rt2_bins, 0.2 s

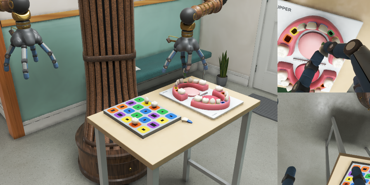R 556 -377 232, 0 0 -100, 0 100 0, 195, tips 0 -110 179, 109 0 179, 0 109 179, -109 0 179. L 450 389 128, 1 0 -100, -100 -3 -1, 6, tips 0 13 179, 118 0 176, 0 -13 179, -116 0 177. Base. Camera 1859 -44 689, -89 11 -43, 13 99 -2

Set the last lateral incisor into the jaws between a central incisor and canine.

0 128 128 128 128 128 128 0 128 128 128 128 128 128 128 128 128 128 128 128 118 135 123 128 128 120 255 128 128 128 128 128 128 128 128 128 128 128 128 128 128 128
